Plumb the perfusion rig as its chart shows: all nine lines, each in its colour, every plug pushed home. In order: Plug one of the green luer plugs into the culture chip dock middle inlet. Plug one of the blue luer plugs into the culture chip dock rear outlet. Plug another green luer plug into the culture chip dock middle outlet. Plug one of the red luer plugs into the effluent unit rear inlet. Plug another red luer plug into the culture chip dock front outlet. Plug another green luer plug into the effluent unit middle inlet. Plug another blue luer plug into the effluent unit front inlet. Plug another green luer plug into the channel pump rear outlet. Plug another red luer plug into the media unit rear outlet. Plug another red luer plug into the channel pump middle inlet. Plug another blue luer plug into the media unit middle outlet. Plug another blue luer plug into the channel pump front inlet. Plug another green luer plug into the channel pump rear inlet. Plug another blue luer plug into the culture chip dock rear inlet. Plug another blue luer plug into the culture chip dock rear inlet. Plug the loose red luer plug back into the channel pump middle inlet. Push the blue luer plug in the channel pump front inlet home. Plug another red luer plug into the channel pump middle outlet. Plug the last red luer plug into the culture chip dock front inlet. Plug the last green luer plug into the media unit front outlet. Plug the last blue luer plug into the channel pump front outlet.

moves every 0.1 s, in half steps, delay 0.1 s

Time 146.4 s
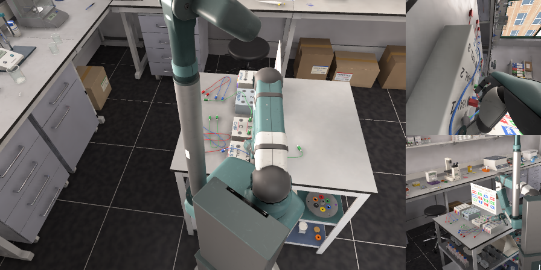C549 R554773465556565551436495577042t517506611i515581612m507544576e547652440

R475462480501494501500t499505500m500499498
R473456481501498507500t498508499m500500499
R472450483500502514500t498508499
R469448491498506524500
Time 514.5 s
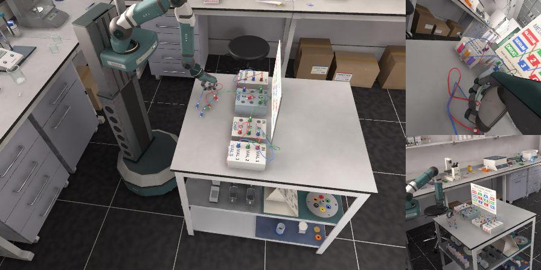C549 R498776576500600494600500498000t518537606i523548607m507545563e465636577

R469492502517524497500
R466498502520528497500
R469502502517524497500
R477502503513518499500
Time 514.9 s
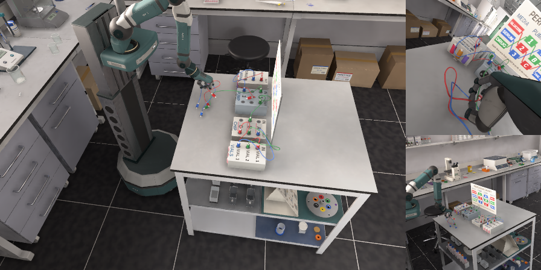C549 R492775577502600506598500480000t518537606i523548607m507545563e463634576

R487500501
hold
hold
hold
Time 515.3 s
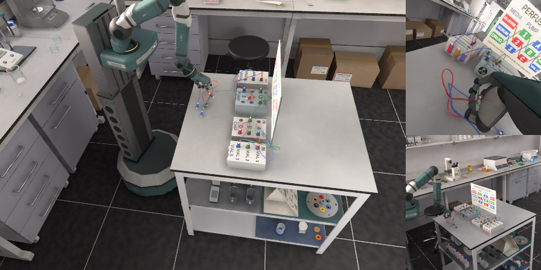C549 R489775578503599510597500475000t518537606i523548607m507545563e464635575

hold
hold
hold
hold
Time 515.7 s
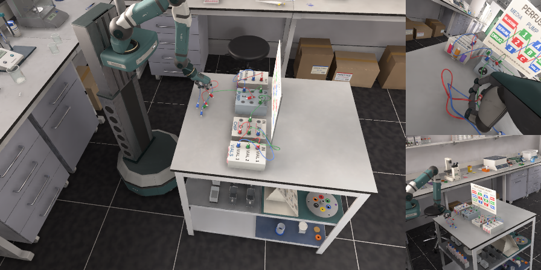C549 R490775578503599510597500475000t518537606i523548607m507545563e464635575

hold
hold
hold
hold
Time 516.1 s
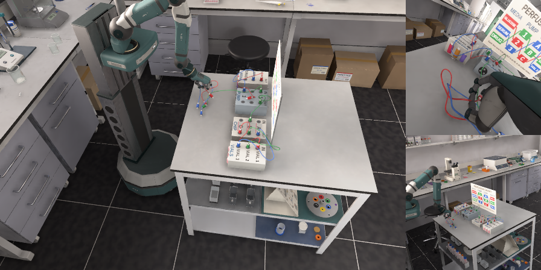C549 R490775578503599510597500475000t518537606i523548607m507545563e464635575

hold
hold
hold
hold
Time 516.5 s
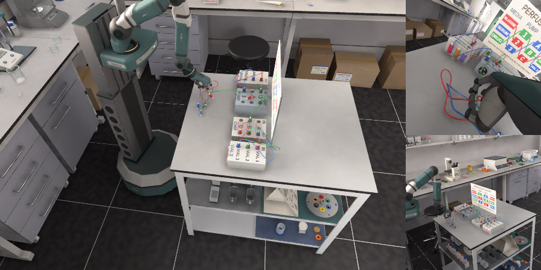C549 R490775578503599510597500475000t518537606i523548607m507545563e464635575

hold
hold
hold
hold
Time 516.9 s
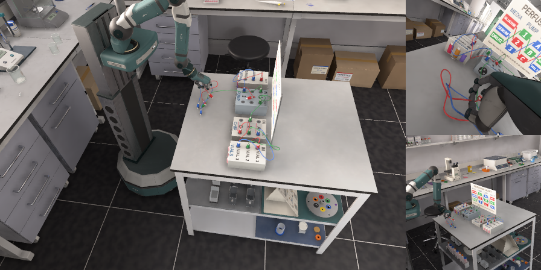C549 R490775578503599510597500475000t518537606i523548607m507545563e464635575

hold
hold
hold
hold
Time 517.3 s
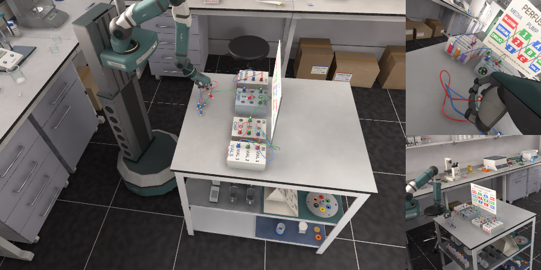C549 R490775578503599510597500475000t518537606i523548607m507545563e464635575

hold
hold
hold
hold
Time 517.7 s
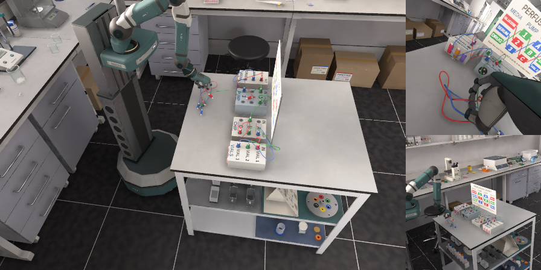C549 R490775578503599510597500475000t518537606i523548607m507545563e464635575

hold
hold
hold
hold
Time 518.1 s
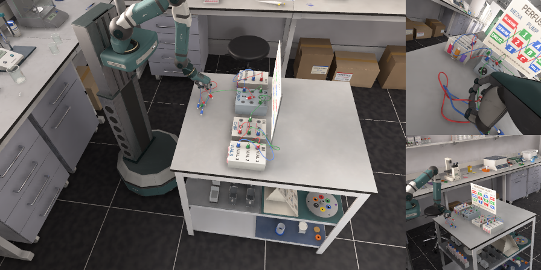C549 R490775578503599510597500475000t518537606i523548607m507545563e464635575

hold
hold
hold
hold
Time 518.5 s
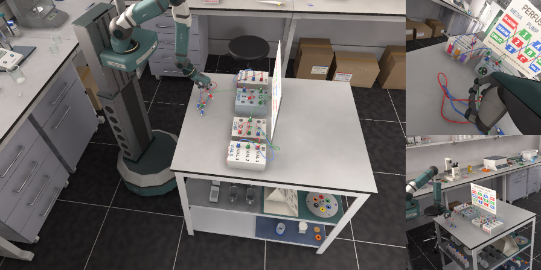C549 R490775578503599510597500475000t518537606i523548607m507545563e464635575

hold
hold
hold
hold
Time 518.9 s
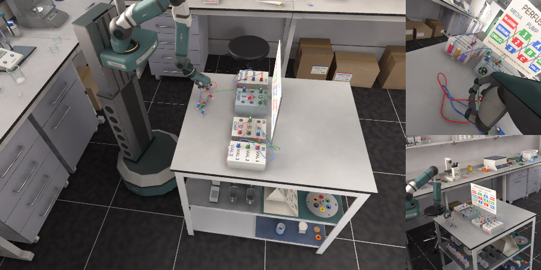C549 R490775578503599510597500475000t518537606i523548607m507545563e464635575

hold
hold
hold
hold
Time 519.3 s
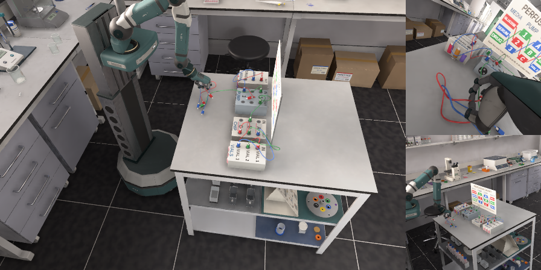C549 R490775578503599510597500475000t518537606i523548607m507545563e464635575

hold
hold
hold
hold
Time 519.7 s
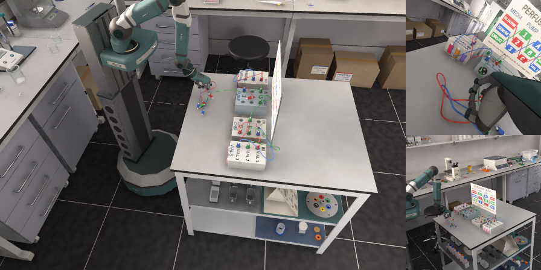C549 R490775578503599510597500475000t518537606i523548607m507545563e464635575

hold
hold
hold
hold
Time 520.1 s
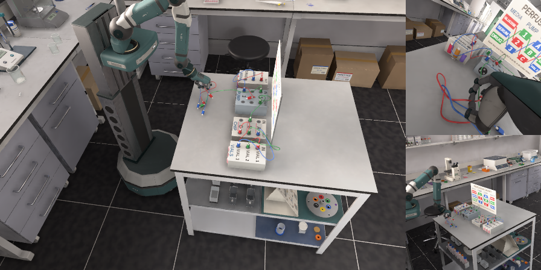C549 R490775578503599510597500475000t518537606i523548607m507545563e464635575

hold
hold
hold
hold
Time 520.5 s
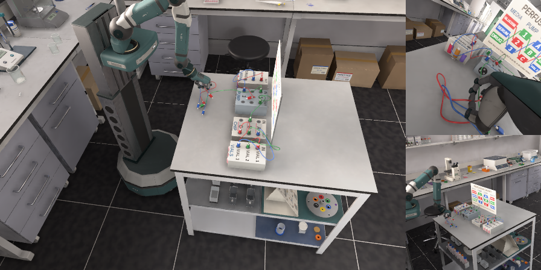C549 R490775578503599510597500475000t518537606i523548607m507545563e464635575

hold
hold
hold
R503502509500498500500
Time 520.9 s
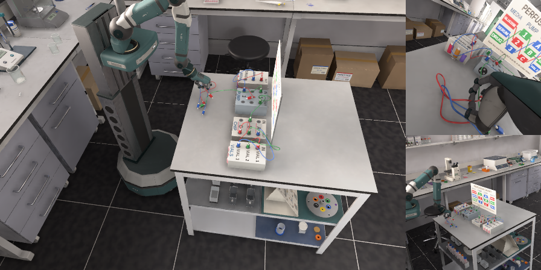C549 R490775578503599510597500475000t518537606i523548607m507545563e464635575

R505502520500496500500
R507504533500492500500
R508504540500490500500
R509506544500488500500
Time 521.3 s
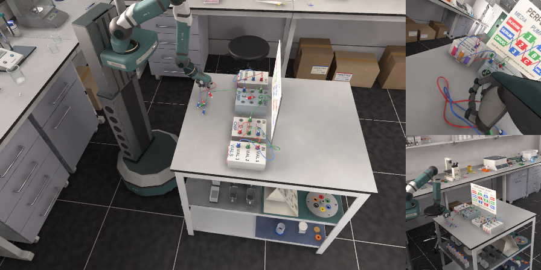C549 R491775582502599510598500479000t518537606i523548607m507545563e464635578

R511506543500488500500
R511512537499486499500
R508520528496486499500
R504528518494486500500
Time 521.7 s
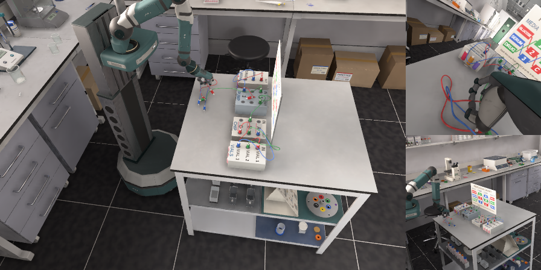C549 R493778590502600510599499488000t518537606i523548607m507545563e465637584

R504534513493486501500
R506536509492484500500
R506534509492484500500
R503528506493488501500
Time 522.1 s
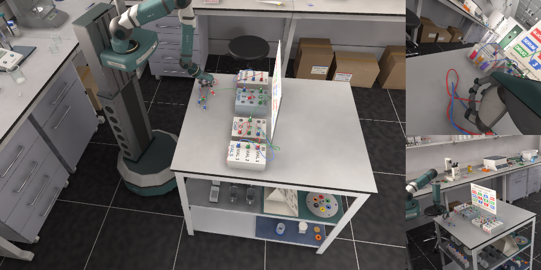C549 R494785592501600504600499499000t518537606i523548607m507545563e468643587

R501520504496492501500
R500512503497496500500
hold
R500500500
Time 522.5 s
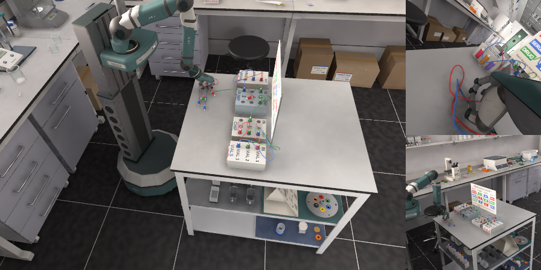C549 R494788593500600501600500504000t518537606i523548607m507545563e470648588

hold
hold
hold
hold
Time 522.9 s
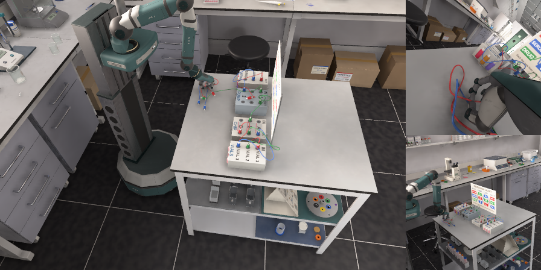C549 R494788593500600501600500504000t518537606i523548607m507545563e470648588

hold
hold
hold
hold
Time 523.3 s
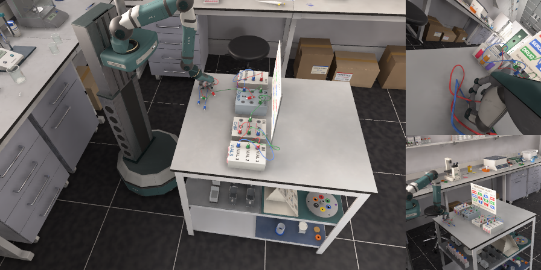C549 R494788593500600501600500504000t518537606i523548607m507545563e470648588

hold
hold
hold
hold
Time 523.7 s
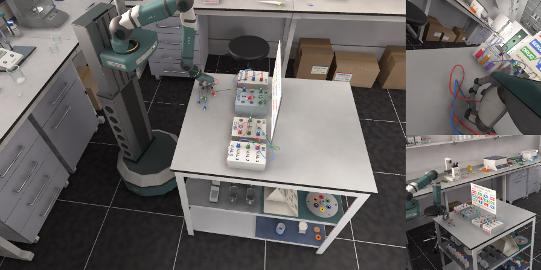C549 R494788593500600501600500504000t518537606i523548607m507545563e470648588

hold
hold
hold
hold
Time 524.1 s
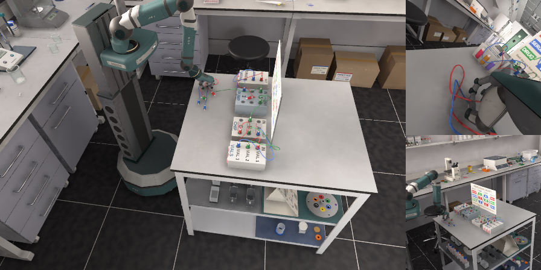C549 R494788593500600501600500504000t518537606i523548607m507545563e470648588

hold
hold
hold
hold
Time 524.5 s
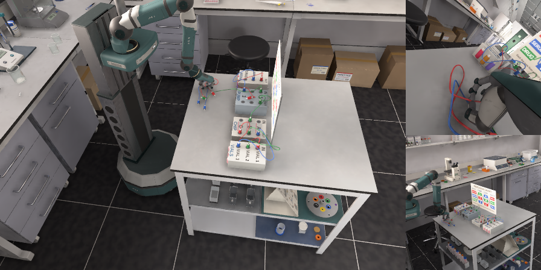C549 R494788593500600501600500504000t518537606i523548607m507545563e470648588

hold
hold
hold
hold
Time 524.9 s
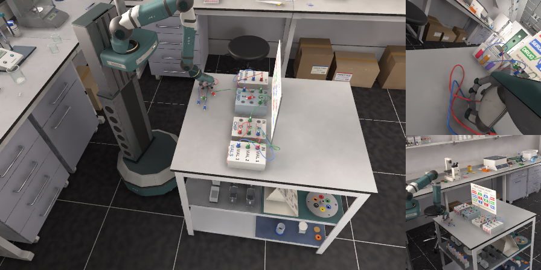C549 R494788593500600501600500504000t518537606i523548607m507545563e470648588

hold
hold
hold
hold
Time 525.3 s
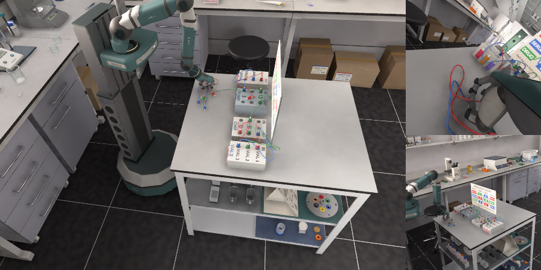C549 R494788593500600501600500504000t518537606i523548607m507545563e470648588

hold
hold
hold
hold
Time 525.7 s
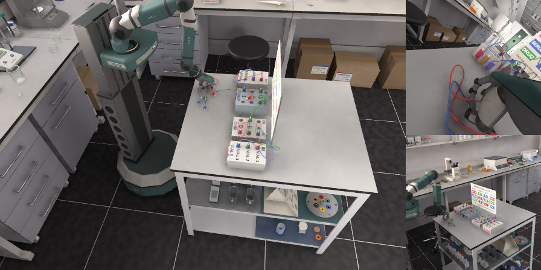C549 R494788593500600501600500504000t518537606i523548607m507545563e470648588

hold
hold
hold
hold
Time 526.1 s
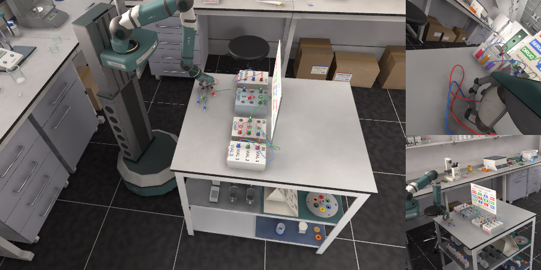C549 R494788593500600501600500504000t518537606i523548607m507545563e470648588

hold
hold
hold
hold
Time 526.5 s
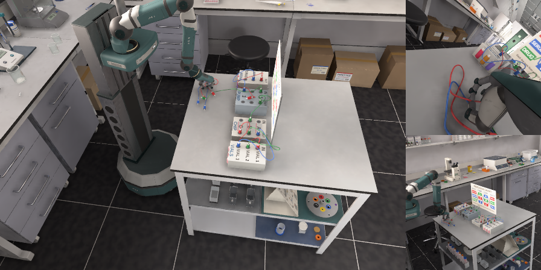C549 R494788593500600501600500504000t518537606i523548607m507545563e470648588

hold
hold
hold
hold
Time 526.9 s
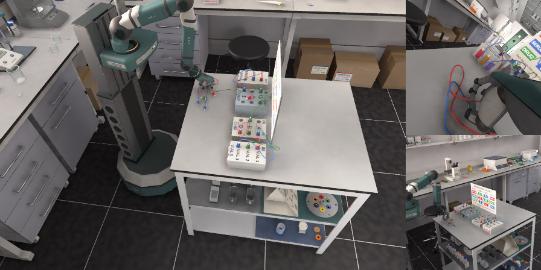C549 R494788593500600501600500504000t518537606i523548607m507545563e470648588

hold
hold
hold
hold
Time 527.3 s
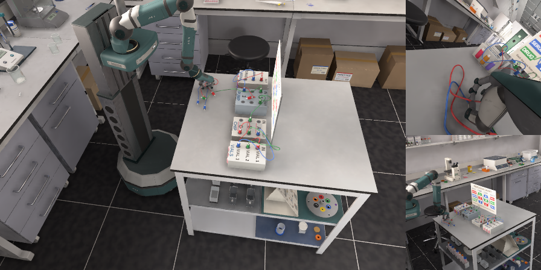C549 R494788593500600501600500504000t518537606i523548607m507545563e470648588

hold
hold
hold
hold
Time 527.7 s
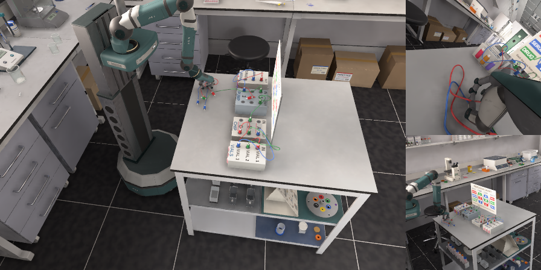C549 R494788593500600501600500504000t518537606i523548607m507545563e470648588

hold
hold
hold
hold
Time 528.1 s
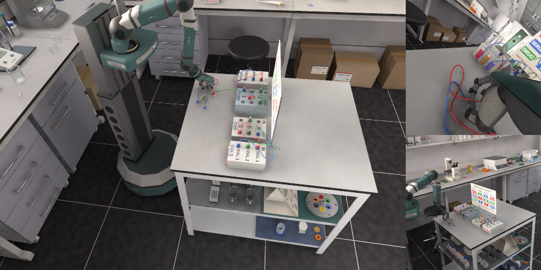C549 R494788593500600501600500504000t518537606i523548607m507545563e470648588

hold
hold
hold
hold
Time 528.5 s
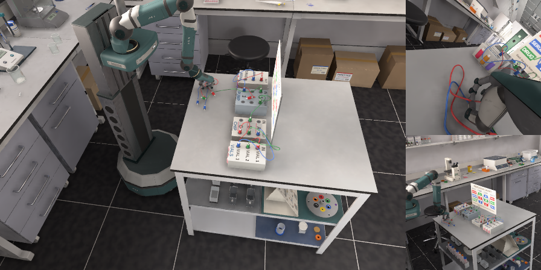C549 R494788593500600501600500504000t518537606i523548607m507545563e470648588

hold
hold
hold
hold
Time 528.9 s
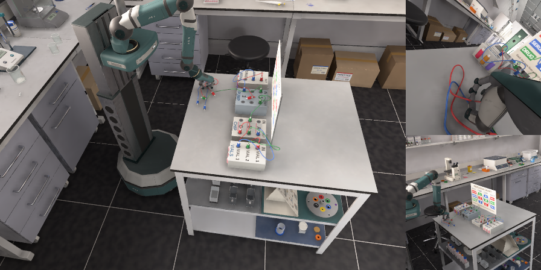C549 R494788593500600501600500504000t518537606i523548607m507545563e470648588

hold
hold
hold
hold
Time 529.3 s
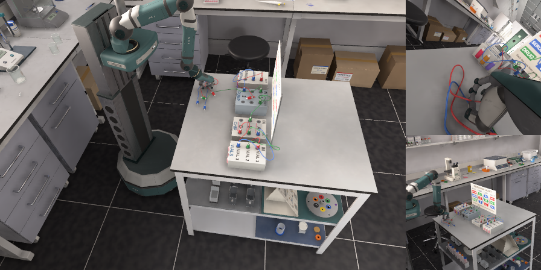C549 R494788593500600501600500504000t518537606i523548607m507545563e470648588

hold
hold
R501492496
R502482490500502500500
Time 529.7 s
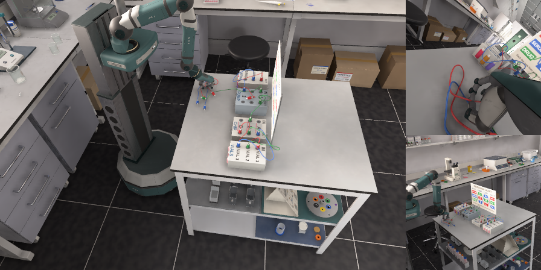C549 R494788593500600501600500504000t518537606i523548607m507545563e470648588

R503472483500504500500
R505464476500506500500
R505460473500506500500
R505458476500506500500
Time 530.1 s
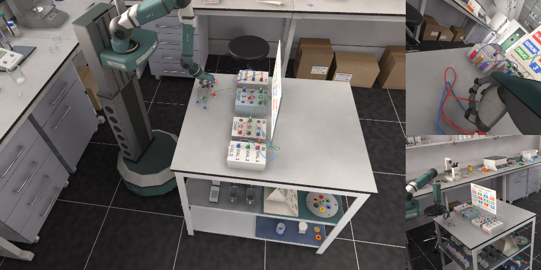C549 R495782589500600500600500501000t518537606i523548607m507545563e468642585

R502456484
R502452490
R501448496
R501448499500500500500
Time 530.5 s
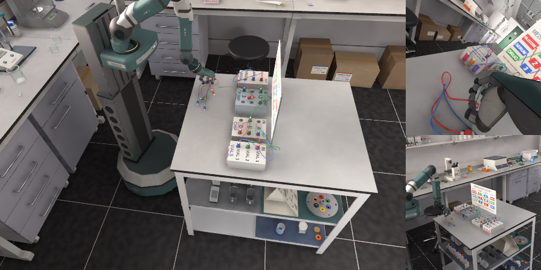C549 R495772586500600500600500498000t518537606i523548607m507545563e463633583

R500448500
R500450500
R499460499
R500470500
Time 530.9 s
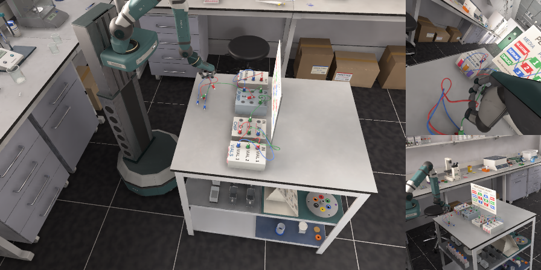C549 R496762586500600500600500498000t518537606i523548607m507545563e456623583

R500484500
hold
hold
hold
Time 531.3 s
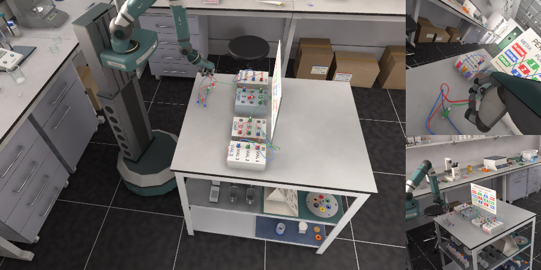C549 R495759586500600500600500498000t518537606i523548607m507545563e453619583

hold
hold
hold
hold
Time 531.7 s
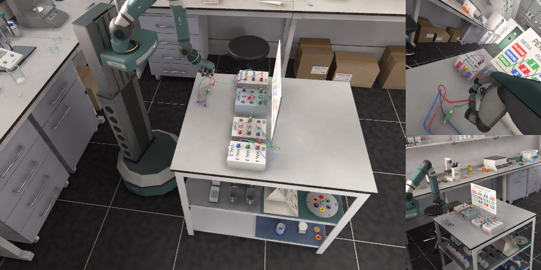C549 R495759586500600500600500498000t518537606i523548607m507545563e453619583

hold
hold
hold
hold
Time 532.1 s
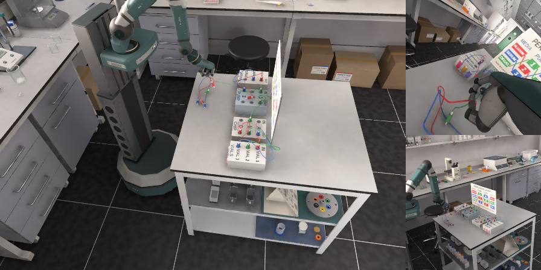C549 R495759586500600500600500498000t518537606i523548607m507545563e453619583

hold
hold
hold
hold
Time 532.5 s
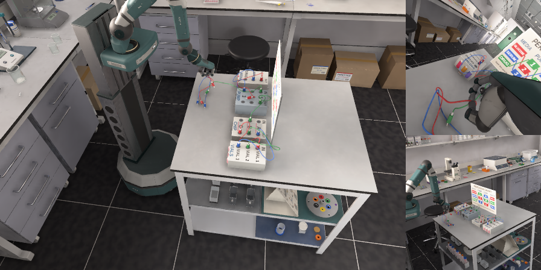C549 R495759586500600500600500498000t518537606i523548607m507545563e453619583

hold
hold
hold
hold
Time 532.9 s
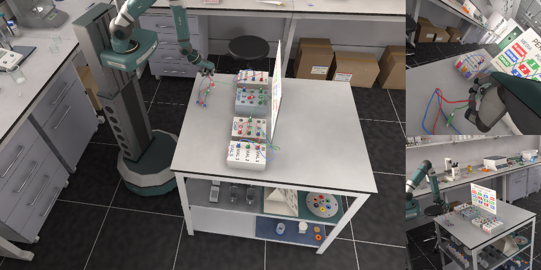C549 R495759586500600500600500498000t518537606i523548607m507545563e453619583

hold
hold
hold
hold
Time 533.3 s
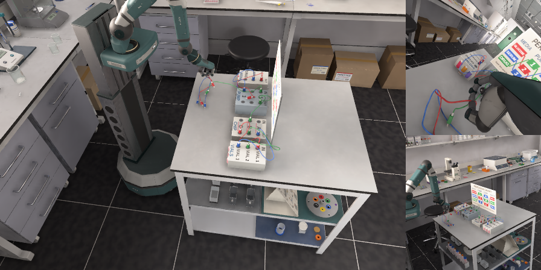C549 R495759586500600500600500498000t518537606i523548607m507545563e453619583

hold
hold
hold
hold
